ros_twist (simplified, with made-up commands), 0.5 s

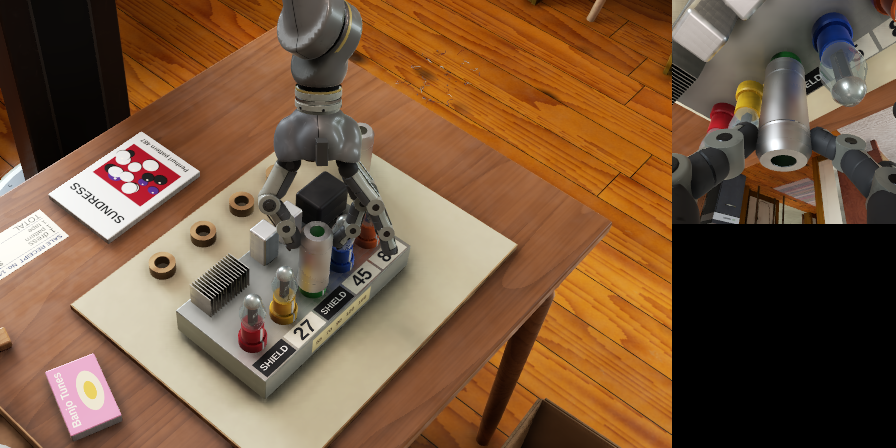R 731 6 175, 36 -23 -90, 53 85 0, 37, tips 0 -31 175, 30 94 177, 0 29 177, -30 94 176. Camera 1353 -516 1131, -49 44 -75, 60 79 7

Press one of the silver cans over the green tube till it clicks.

twist: {linear: {x: -0.001, y: -0.001, z: -0.062}, angular: {x: 0.01, y: 0.00, z: 0.00}}
gripper: {position: 0.022}
thumb: {thumb_x: 0.000, thumb_y: 0.000, thumb_z: 0.000}
index: {index_x: 0.000, index_y: 0.000, index_z: 0.000}
middle: {middle_x: 0.000, middle_y: 0.000, middle_z: 0.000}
ring: {ring_x: 0.000, ring_y: 0.000, ring_z: 0.000}
